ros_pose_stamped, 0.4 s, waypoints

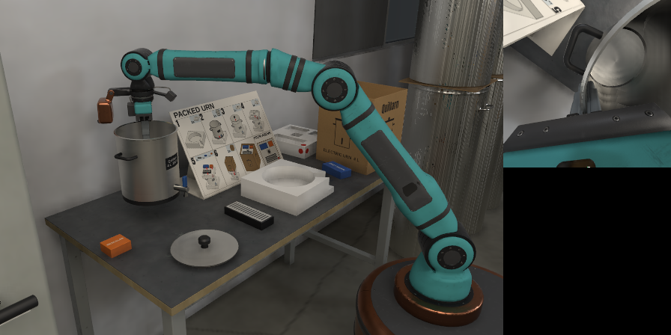R 867 434 210, 1 -1 -100, -76 65 -1, 3. Base. Camera -159 1285 646, 55 -74 -38, -80 -59 0
pose: {position: {x: 0.8667, y: 0.4336, z: 0.2104}, orientation: {x: -0.417, y: 0.909, z: -0.005, w: 0.001}}
gripper: {position: 0.0034}
base: {forward: 0.0000, left: 0.0000, turn_left: 0.000}

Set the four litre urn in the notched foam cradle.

pose: {position: {x: 0.7291, y: 0.3636, z: 0.2269}, orientation: {x: -0.495, y: 0.869, z: 0.009, w: -0.004}}
gripper: {position: 0.0003}
base: {forward: 0.0002, left: -0.0002, turn_left: 0.000}
